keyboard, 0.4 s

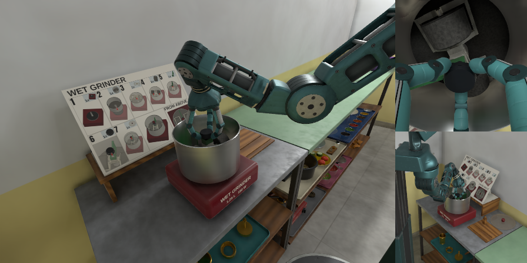R -1 300 518, 1 100 -1, -24 0 -97, 33, tips 0 -23 151, 18 10 151, -27 16 152. Base. Camera 514, -6 49 87, 99 12 0

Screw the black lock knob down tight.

> d3 f3 s4 q1 x15 middle 0 1 -1
